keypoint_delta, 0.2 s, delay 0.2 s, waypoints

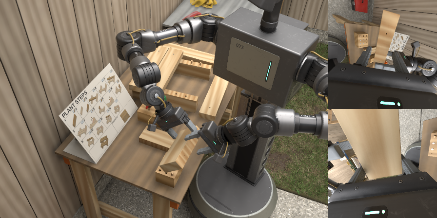R 89 974 847, 63 71 -31, -63 70 32, 89. L 106 926 773, -64 70 32, -63 -71 31, 59. Base. Camera 1338, 0 70 72, 100 0 0

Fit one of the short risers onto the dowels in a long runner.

R500499501489513504509489493 L476526513499501498500500498 B500500500
